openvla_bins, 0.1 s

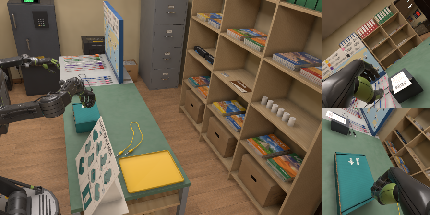R -459 -13 1626, -7 85 53, 42 -45 79, 0, tips 15 41 124, 21 51 126, 4 49 125, -12 51 121, -28 53 109. L -807 -288 2046, 59 62 52, -78 59 19, 30, tips 15 -24 125, 21 -69 125, 4 -70 125, -12 -70 122, -27 -72 109. Base. Camera 1899, 7 -85 -52

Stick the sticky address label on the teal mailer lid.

128 128 128 128 128 128 1 128 128 128 128 128 128 128 128 128 128 128 128 128 128 128 128 128 128 128 128 128 80 128 128 128 128 128 128 128 128 128 128 128 128 128 128 128 128 122 128
